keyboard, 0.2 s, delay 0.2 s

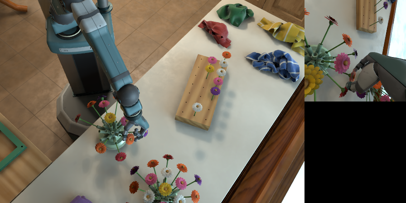R -57 1007 412, -41 79 -45, 83 53 16, 23, tips 15 20 124, 15 70 125, 6 44 66. Base. Camera 1177, 2 87 50, 100 -3 0

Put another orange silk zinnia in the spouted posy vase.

> z4 thumb 0 -4 0 index 0 4 0
